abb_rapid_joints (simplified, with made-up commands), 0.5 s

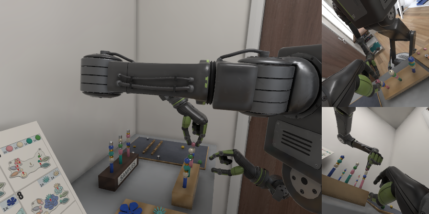R joints 9 21 -67 97 29 31 -3, 315 137 60, 41 87 -26, 27 16 95, 15, tips 15 26 125, 15 68 125, 7 43 74, -10 40 66, -22 39 60. L joints 93 66 -99 115 125 -74 -79, 326 216 143, -1 0 -100, 51 86 0, 3, tips 15 -33 124, 16 -59 126, 6 -44 68, -10 -41 60, -22 -40 55. Torso joints 472. Base. Camera -271 478 404, 95 -23 -21, -22 -97 3
T_ROB_R: MoveAbsJ [8.6,20.8,-66.9,97.1,28.8,30.8,-2.9], v10, fine, tool0;
T_ROB_R: g_MoveTo 14.8;
T_ROB_R: Set_thumb [14.6,25.8,124.7];
T_ROB_R: Set_index [15.2,67.7,125.5];
T_ROB_R: Set_middle [6.6,43.4,74.0];
T_ROB_R: Set_ring [-10.0,39.8,65.9];
T_ROB_R: Set_little [-21.5,39.3,59.6];
T_ROB_L: MoveAbsJ [92.7,66.2,-99.3,115.0,124.8,-74.3,-79.3], v10, fine, tool0;
T_ROB_L: g_MoveTo 3.4;
T_ROB_L: Set_thumb [15.4,-33.0,124.3];
T_ROB_L: Set_index [15.9,-59.0,126.2];
T_ROB_L: Set_middle [6.3,-43.8,67.8];
T_ROB_L: Set_ring [-9.5,-41.1,60.4];
T_ROB_L: Set_little [-21.5,-40.4,54.7];
Set_torso [472.4];
Set_base [0.0,0.0,0.0];

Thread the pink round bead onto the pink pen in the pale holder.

T_ROB_R: g_MoveTo 14.6;
T_ROB_R: Set_thumb [14.7,25.7,124.7];
T_ROB_R: Set_index [15.1,68.5,126.0];
T_ROB_R: Set_ring [-10.0,39.8,66.0];
T_ROB_R: Set_little [-21.3,39.3,59.7];
T_ROB_L: g_MoveTo 11.7;
T_ROB_L: Set_thumb [15.1,-26.0,124.3];
T_ROB_L: Set_index [15.3,-66.9,125.8];
T_ROB_L: Set_middle [6.3,-43.8,68.9];
T_ROB_L: Set_ring [-9.6,-41.1,60.9];
T_ROB_L: Set_little [-21.3,-40.4,54.9];
